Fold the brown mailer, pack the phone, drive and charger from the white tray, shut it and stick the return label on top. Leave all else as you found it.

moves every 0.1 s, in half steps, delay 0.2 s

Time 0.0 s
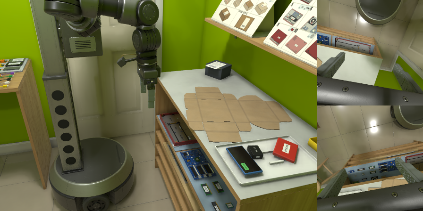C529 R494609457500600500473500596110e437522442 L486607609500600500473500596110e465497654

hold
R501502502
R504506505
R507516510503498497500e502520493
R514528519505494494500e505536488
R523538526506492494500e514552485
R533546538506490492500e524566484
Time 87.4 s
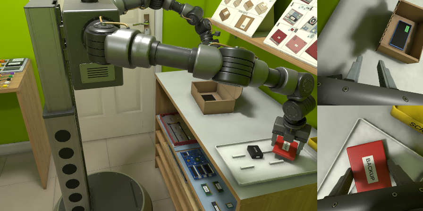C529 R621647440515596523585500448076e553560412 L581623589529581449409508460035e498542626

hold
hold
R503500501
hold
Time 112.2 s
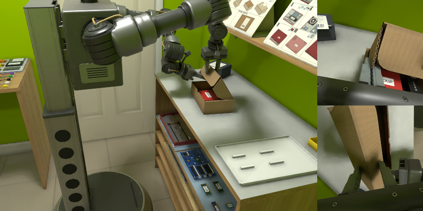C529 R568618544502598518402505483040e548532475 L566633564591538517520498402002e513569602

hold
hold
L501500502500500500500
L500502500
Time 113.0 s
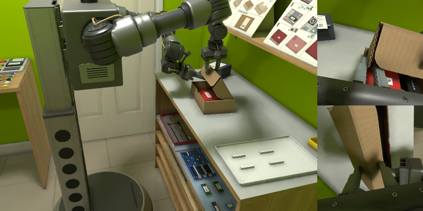C529 R568618544502598518402505482041e548531475 L564632562590541517520498402015e507580608

L471482494499502509500e392654517
L472484496500500508500e388652485
L467484496499500511500e384652450
L463482495497500511500e386642418
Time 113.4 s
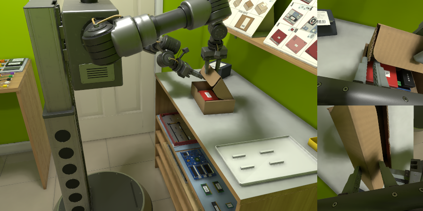C529 R568618544502598518402505482040e548532475 L559630562586548516520498402015e486611612

L461480495498500513500e396626388
L461480495500500513500
L461484510500500513506
L469490556
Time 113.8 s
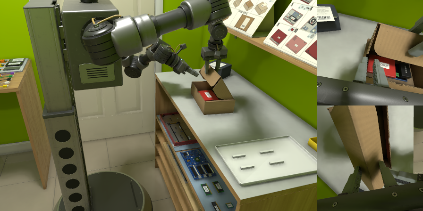C529 R568618544502598518402505482040e548531475 L552626561581556515520499402014e465637591

R498506501501502496500 L485496593494496500509
R489518499503502482500 L519494595480486490500
R480528498506504471500e505498488 L551490574467476481500
R480532496506504467500 L565486559461472477500
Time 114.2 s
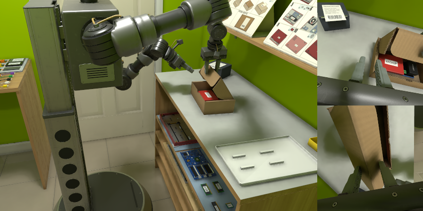C529 R567619544507598518402510483041e549532474 L549626574580558515523493403023e453644581

R483530499506502471500 L557494554462474480500e519390727
R485528498504500474500 L543502551463476482500e506392678
R487528498504500474500 L538504547463476482500e498422607
R486528496504500474500 L538506547457472478504e490460555
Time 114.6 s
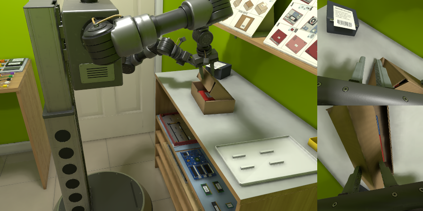C529 R563625543530593522407534486041e549532473 L562624587585550516538462416023e458626619

R488530495504500472500 L536512554447466472500
R489532497504500472500 L532520563437458467500
R491530497504500474500 L524524564434456464500
R489524497503500489510 L521526560432454465500
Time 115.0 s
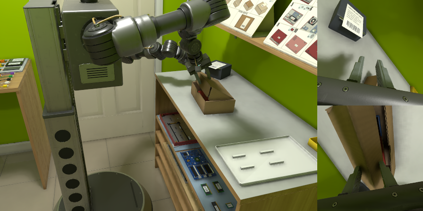C529 R561629543546585525414550487041e547535479 L568626596589542520545432442027e455623624

R487518498498500513500 L519528559435454466500
R484512497494500533517 L516528558435456466503
R484512495492500547500 L516530558434456464500
R484516497492500549503 L513526548447464471500
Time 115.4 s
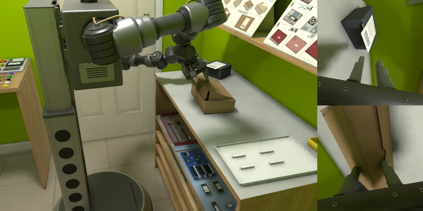C529 R558633542543587524412546487059e548538479 L572631608590532531535407493030e452631615

R484524497494498542500 L506516525471480486500
R489532497496498526500e506524494
R491536499497500516500e503522501 L500498500500498500500
R500510492499500509496
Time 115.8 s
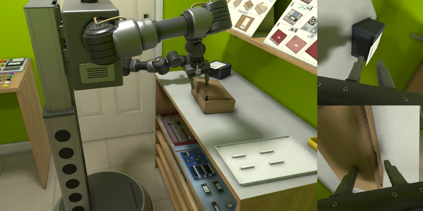C529 R555637542518596521403521485063e550541474 L573635614588529538522405522030e452634609

R515462481
R541436458501500502494 L499500498
R564448432499502503494
R582468414
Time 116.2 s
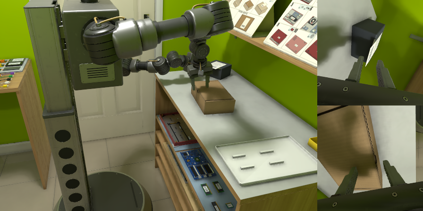C529 R558633538514597520403517485056e552538469 L573634615588529538522405521030e453634609

R591478409499500504494e515480414
R589480409e510480417
R587478410499500503494
R567482427
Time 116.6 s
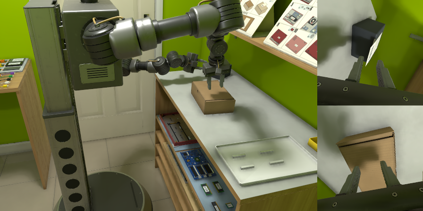C529 R575628520512597520402515485047e555534452 L573635614588529538522405521030e453635609

R536490461500500500494
R510498491500500500500
hold
hold
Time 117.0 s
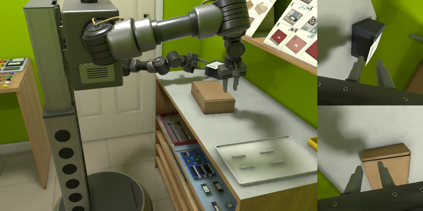C529 R584625511511597519402514485035e555533444 L573634614588529538522405521030e453635609

hold
hold
R499500498500500500497 L529508512
L553516523500500500497
